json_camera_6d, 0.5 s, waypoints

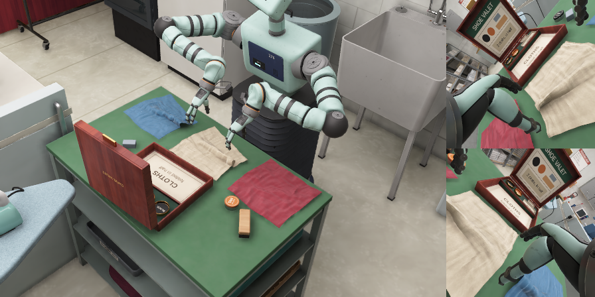R -94 -126 1909, -4 74 67, -70 46 -55, 81, tips 12 -7 104, 17 86 105, 4 87 105. L 49 -29 1809, -4 74 67, 70 -46 55, 73, tips 13 3 104, 18 -81 105, 4 -85 105. Base. Camera 2100, 4 -74 -67
{"right": {"position": [-0.094, -0.126, 1.909], "rotation": [0.714, 0.488, -0.502, -0.699, 0.461, -0.547], "gripper": 0.081, "thumb": [0.012, -0.007, 0.104], "index": [0.017, 0.086, 0.105], "middle": [0.004, 0.087, 0.105]}, "left": {"position": [0.049, -0.029, 1.809], "rotation": [-0.713, -0.488, 0.503, 0.700, -0.460, 0.547], "gripper": 0.073, "thumb": [0.013, 0.003, 0.104], "index": [0.018, -0.081, 0.105], "middle": [0.004, -0.085, 0.105]}, "base": [0.000, 0.000, 0.000]}

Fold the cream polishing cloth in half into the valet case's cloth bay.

{"right": {"position": [-0.115, -0.080, 1.929], "rotation": [0.683, 0.508, -0.524, -0.728, 0.428, -0.535], "gripper": 0.080, "thumb": [0.012, -0.007, 0.104], "index": [0.017, 0.085, 0.105], "middle": [0.004, 0.085, 0.105]}, "left": {"position": [0.021, 0.020, 1.826], "rotation": [-0.683, -0.506, 0.526, 0.729, -0.434, 0.529], "gripper": 0.041, "thumb": [0.012, -0.014, 0.105], "index": [0.018, -0.065, 0.105], "middle": [0.004, -0.068, 0.105]}, "base": [0.000, 0.000, 0.000]}
